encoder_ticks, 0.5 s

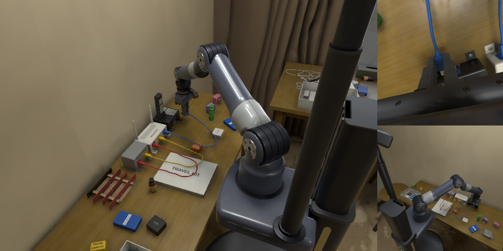R joints 40 69 49 0 63 -33, 527 -392 89, -2 0 -100, 11 99 0, 14. Torso joints 565. Base. Camera -10 667 894, 35 -72 -60, -91 -41 -4
2501,2834,2604,2043,2762,1670,14,565,0,0,2048

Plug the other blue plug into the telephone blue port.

2484,2894,2585,2073,2691,1595,0,565,0,0,2048
